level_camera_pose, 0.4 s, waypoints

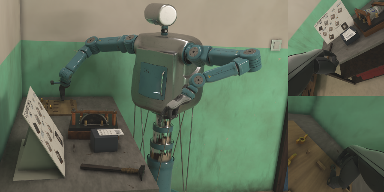R -497 680 2325, 0 100 1, -29 0 96, 19, tips 17 23 107, 17 70 107, 6 43 74. L 164 547 1600, 0 100 0, 87 0 49, 0, tips 33 -78 95, 29 -110 121, 5 -40 64. Base. Camera 1535, 2 26 97, 100 -6 0
R376670831500600501471500596019t500500500i500500500m500500500 L541637650500600500587500549000t500500500i500500500m500500500 B500500500

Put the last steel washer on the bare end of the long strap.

R376672831500600501471500596019i500500501m500501499 Lm500500501
